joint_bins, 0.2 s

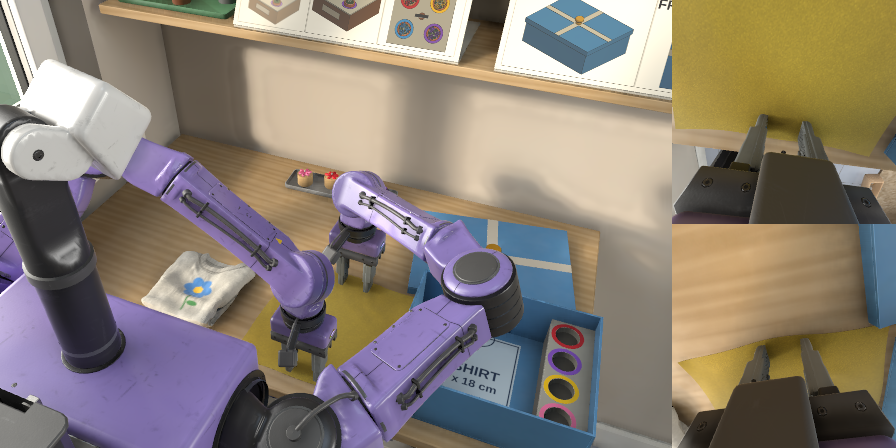R joints 108 34 67 92 -48 -92 82, 535 -141 14, 0 0 -100, -2 -100 0, 41. L joints 132 -14 64 99 -29 -65 105, 312 -135 13, 0 0 -100, -2 -100 0, 40. Torso joints 566. Base. Camera -247 -410 841, 71 28 -64, 38 -93 1

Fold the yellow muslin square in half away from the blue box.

128 128 128 127 128 128 127 111 128 128 128 128 128 128 128 109 128 128 128 128
